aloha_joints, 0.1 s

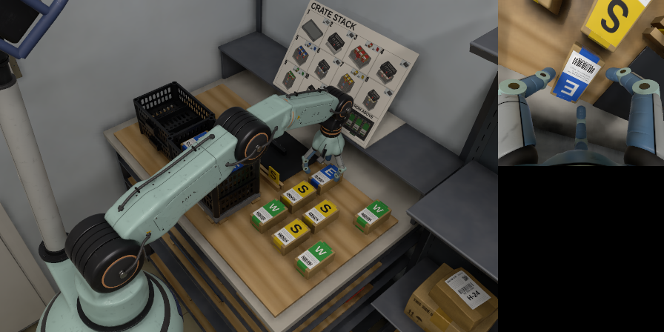R joints -5 65 40 0 70 -86, 687 55 73, -1 0 -100, -1 100 0, 85, tips 0 -51 147, 43 25 147, -44 26 147. Torso joints 312. Base. Camera -100 -584 1091, 43 55 -71, 79 -61 0
[-0.079, 1.140, 0.706, -0.006, 1.215, -1.498, 0.60, 0.000, -0.051, 0.147, 0.043, 0.025, 0.147, -0.044, 0.026, 0.147, 0.312, 0.000, 0.000, 0.000]

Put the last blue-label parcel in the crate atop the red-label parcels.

[-0.079, 1.162, 0.708, -0.007, 1.191, -1.497, 0.62, 0.000, -0.052, 0.147, 0.045, 0.026, 0.147, -0.045, 0.026, 0.147, 0.312, 0.000, 0.000, 0.000]
